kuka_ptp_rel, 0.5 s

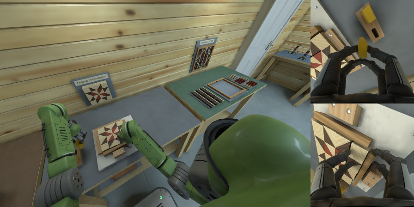R joints -21 -31 67 77 146 108 -37, 490 -35 57, 37 16 -91, -84 -36 -41, 54, tips 18 -34 146, 18 35 147, -18 35 146, -18 -35 147. L joints 0 15 58 40 119 147 -2, 597 209 120, 2 4 -100, 53 85 4, 13, tips 18 15 146, 18 -15 146, -18 -6 143, -18 6 143. Torso joints 713. Base. Camera 104 -41 724, 62 -36 -70, -50 -86 0

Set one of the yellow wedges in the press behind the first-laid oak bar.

R: PTP_REL {A1 0.01, A2 -0.14, A3 0.20, A4 0.14, A5 -0.10, A6 0.25, A7 -0.12}
R: GRIP(53.6)
L: PTP_REL {A1 -2.16, A2 -1.90, A3 2.04, A4 0.04, A5 0.13, A6 -1.15, A7 -5.26}
L: GRIP(0.0)
